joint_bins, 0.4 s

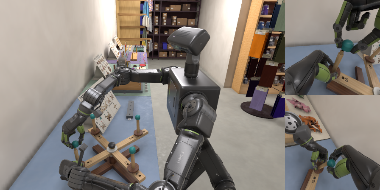R joints 93 -3 -92 69 -113 62 -132, 549 159 239, 0 0 -100, 85 52 1, 19, tips 16 29 124, 24 63 125, 7 63 125, -10 43 56, -22 42 51. L joints 41 47 -47 81 104 -44 8, 551 167 131, -15 -76 -63, -98 20 -1, 11, tips 14 -28 124, 15 -64 125, 6 -44 74, -10 -41 66, -21 -39 59. Torso joints 464. Base. Camera 288 811 772, -4 -91 -42, -100 4 1

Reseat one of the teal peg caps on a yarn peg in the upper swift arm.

135 127 133 123 136 133 121 11 128 128 128 128 128 128 128 128 128 128 128 128 128 128 128 130 130 128 132 127 127 133 96 129 141 128 128 119 128 128 128 128 128 128 128 128 128 128 128 128 128 128
